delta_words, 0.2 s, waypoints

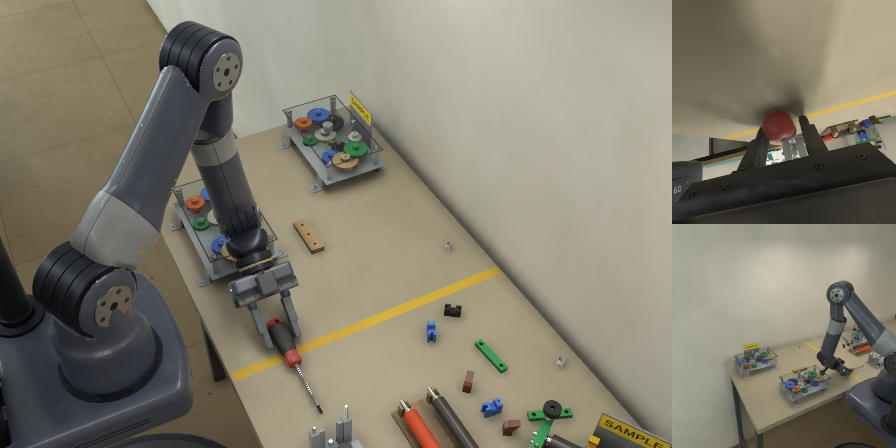R -101 1068 816, 35 64 -69, 89 0 45, 44. Base. Camera 1907, 0 70 72, 100 1 0

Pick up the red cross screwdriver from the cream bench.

R left 1 down 1 tipaway 0 B500500500
